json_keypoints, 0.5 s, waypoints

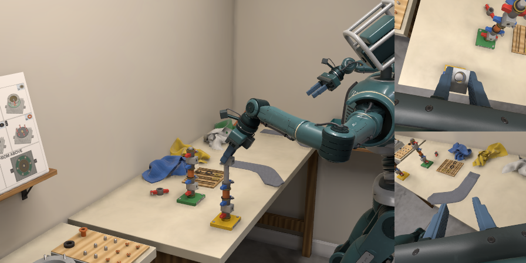R 358 -331 1147, 63 53 -57, 64 -76 -1, 43. L 465 405 1063, 51 -1 -86, -2 -100 0, 27. Base. Camera -115 1796 1605, 42 -86 -29, -90 -44 0
{"right": {"points": [283.0, -394.7, 1215.2, 337.9, -306.8, 1146.9, 378.4, -355.0, 1146.5]}, "left": {"points": [404.8, 405.9, 1166.3, 465.1, 380.9, 1062.8, 465.9, 428.1, 1062.7]}, "base": [0.0, 0.0, 0.000]}

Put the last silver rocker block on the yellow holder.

{"left": {"points": [404.3, 405.7, 1157.7, 464.7, 383.1, 1054.3, 465.4, 425.6, 1054.1]}, "base": [0.1, 0.2, 0.000]}
